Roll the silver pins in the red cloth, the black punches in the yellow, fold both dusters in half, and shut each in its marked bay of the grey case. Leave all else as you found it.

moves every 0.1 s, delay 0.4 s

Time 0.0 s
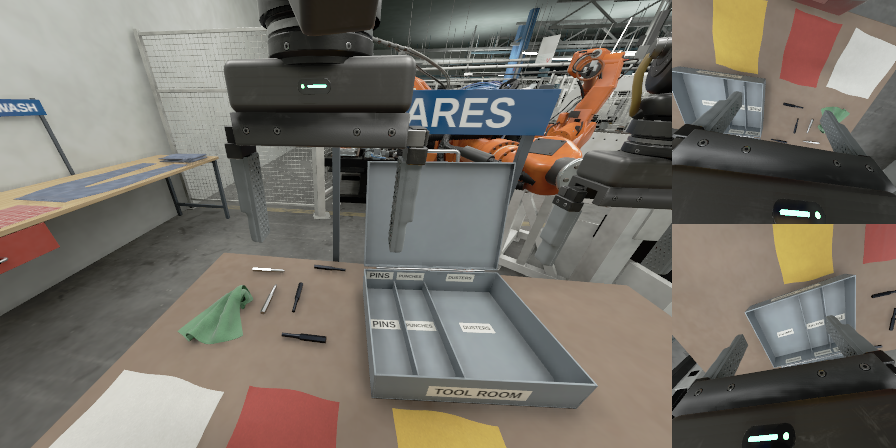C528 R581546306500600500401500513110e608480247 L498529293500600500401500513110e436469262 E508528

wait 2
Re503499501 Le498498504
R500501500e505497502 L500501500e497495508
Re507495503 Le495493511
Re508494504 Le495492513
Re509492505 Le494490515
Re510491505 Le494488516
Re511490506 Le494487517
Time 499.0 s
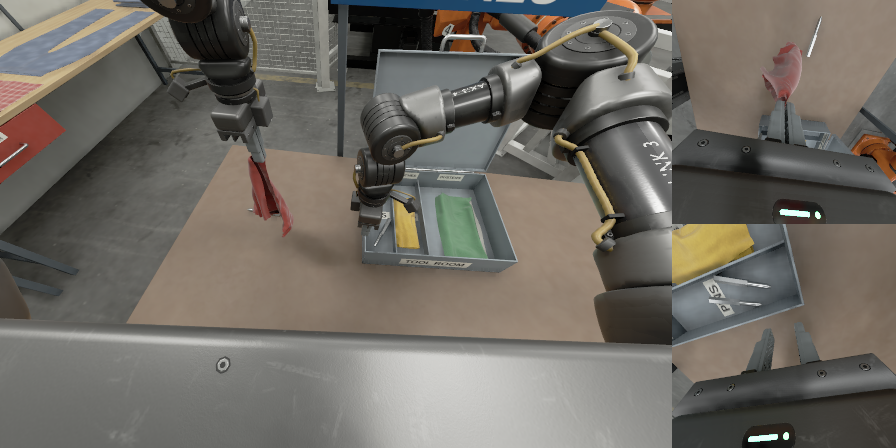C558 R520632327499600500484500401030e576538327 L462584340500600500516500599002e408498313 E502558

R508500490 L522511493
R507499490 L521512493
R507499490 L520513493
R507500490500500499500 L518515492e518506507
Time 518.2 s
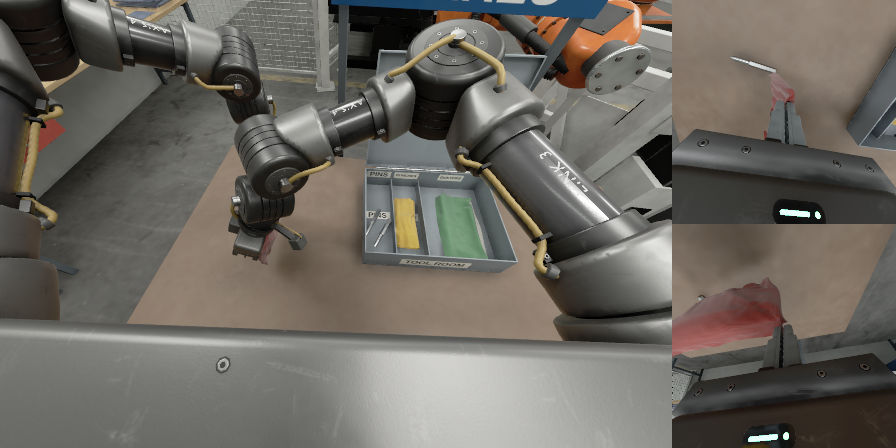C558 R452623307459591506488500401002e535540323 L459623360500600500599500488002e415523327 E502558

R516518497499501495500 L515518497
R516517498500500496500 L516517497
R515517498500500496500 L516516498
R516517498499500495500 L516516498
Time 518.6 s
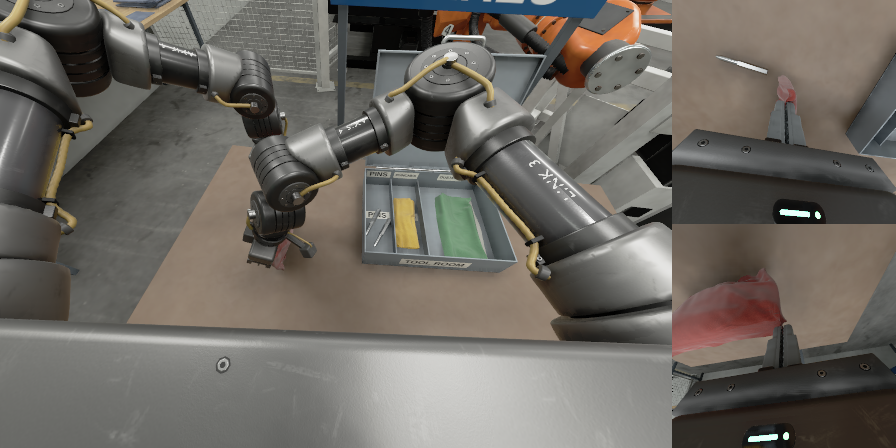C558 R457631306463593505487500401002e536545324 L464631359500600500599500488002e420529330 E502558

R516517497499500495500 L516517497500501499500
R516516497499500495500 L517516497500501498500
R517515497499500495500e501503501 L517515497500500498500
R518515497500500495500 L517515497500500498500
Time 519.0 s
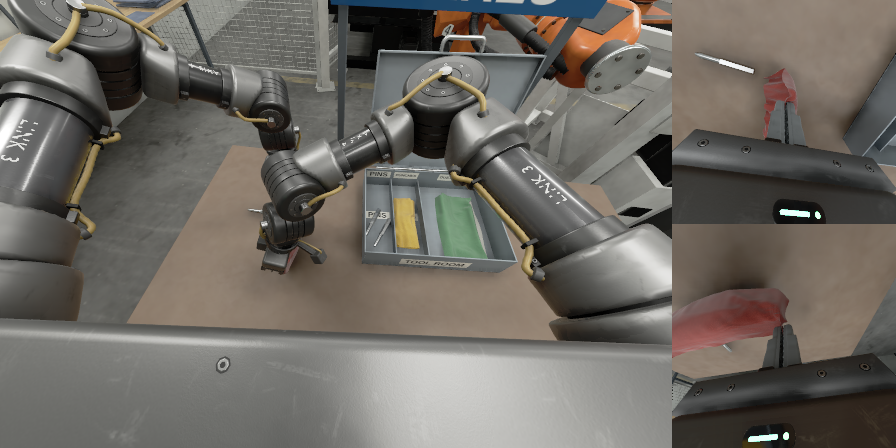C558 R463638305469595504487500401002e537549324 L471638358500600500599500488002e425535332 E502558

R518515497500500495500 L518516497500500498500
R517515497499500495500 L518515498500500498500
R518515497499500494500 L517515497500500498500
R518516497499500494500 L517515497500500497500
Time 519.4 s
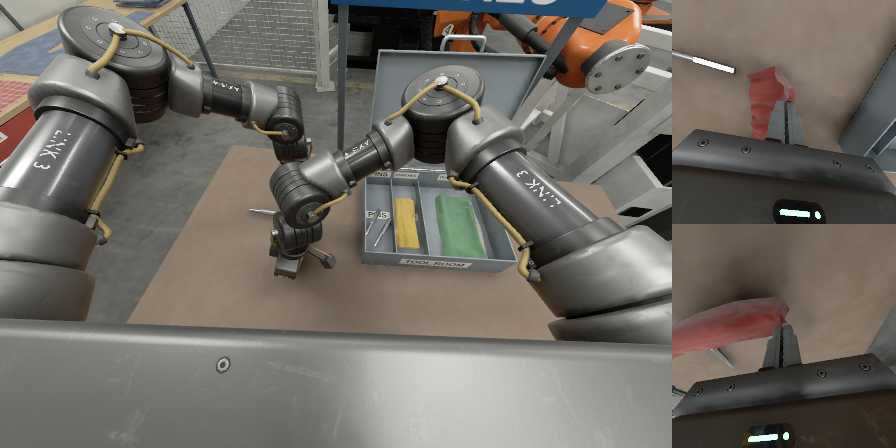C558 R471645304475597503487500401002e538551324 L478645356503600500599497488002e430541333 E502558

R517515497499500494500 L518515497e513512501
R518515497500500494500 L518515497500500498500e515511500
R518514497500500494500 L518515497500500498500
R519515496499501494500 L519514497500500497500
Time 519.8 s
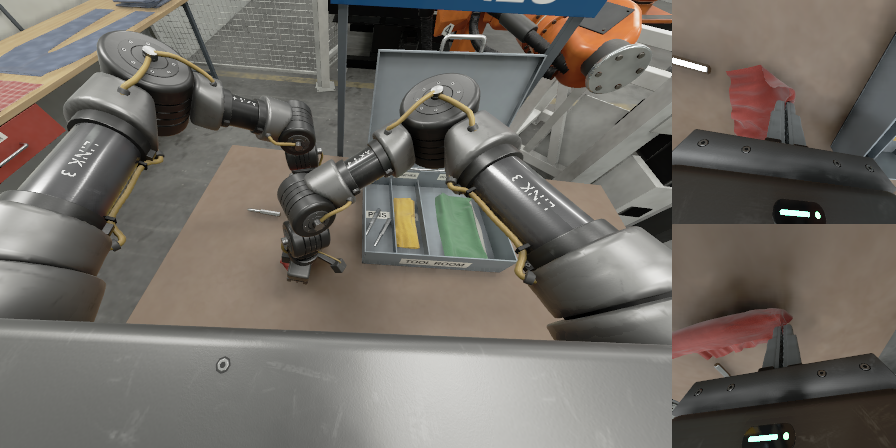C558 R478651302483599502488500401002e538554324 L485651355506600499599494488002e435547333 E502558

R519514497499501494500e504513500 L519513497500500497500
R519514497499500493500e504518499 L519514497500500497500
R518514497499500493500 L519514497500500497500
R517516497 L517516497500500497500
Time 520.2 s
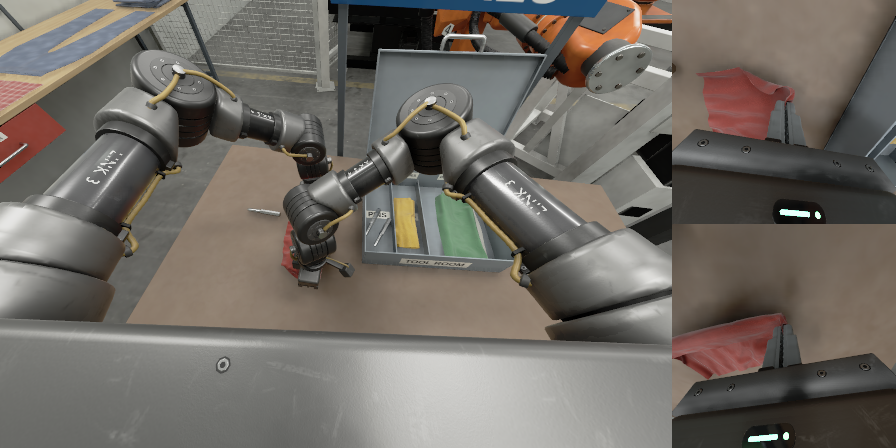C558 R486657301492600501487500401002e538558324 L493657354509600499599491488002e441552333 E502558

R514516497 L514516498
R508510498 L508510499
R503504500 L503504499
L500500500500500499500
